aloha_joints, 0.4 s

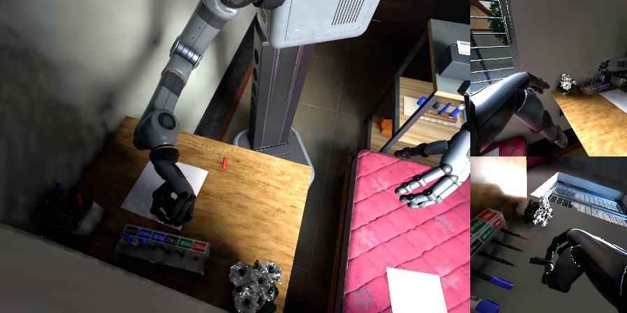R joints -24 28 26 106 -99 30 58, 503 -483 207, 74 -56 -37, 62 78 5, 1, tips 17 33 108, 25 56 109, 6 44 66, -13 42 58. L joints 60 75 -80 106 -34 21 151, 522 45 265, -21 -60 -77, -83 52 -18, 96, tips 17 13 122, 29 -106 123, 6 -107 125, -18 -107 121. Torso joints 682. Base. Camera 686 -356 754, -50 10 -86, 21 98 -1
[1.052, 1.300, -1.396, 1.848, -0.588, 0.362, 2.640, 1.00, 0.017, 0.013, 0.122, 0.029, -0.106, 0.123, 0.006, -0.107, 0.125, -0.018, -0.107, 0.121, -0.412, 0.494, 0.450, 1.858, -1.725, 0.515, 1.015, 0.01, 0.017, 0.033, 0.108, 0.025, 0.056, 0.109, 0.006, 0.044, 0.066, -0.013, 0.042, 0.058, 0.682, 0.000, 0.000, 0.000]

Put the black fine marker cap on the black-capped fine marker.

[1.051, 1.300, -1.395, 1.847, -0.587, 0.362, 2.639, 1.00, 0.017, 0.013, 0.122, 0.029, -0.106, 0.124, 0.006, -0.107, 0.125, -0.018, -0.107, 0.121, -0.314, 0.288, 0.488, 1.847, -2.053, 0.352, 1.234, 0.01, 0.018, 0.037, 0.106, 0.025, 0.052, 0.107, 0.006, 0.044, 0.065, -0.013, 0.042, 0.058, 0.682, 0.000, 0.000, 0.000]
